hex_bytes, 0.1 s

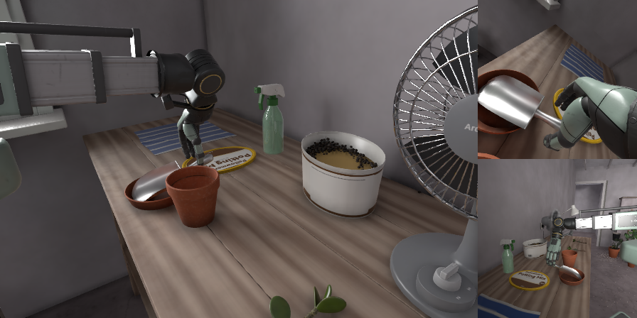R -130 305 713, 6 100 -7, -48 9 87, 58, tips 15 11 124, 21 84 125, 4 83 125, -13 84 122. Camera 390, -2 41 91, 100 6 0

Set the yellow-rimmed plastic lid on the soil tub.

7D987C7E38497F26C062880380F801800800800800800800800800800
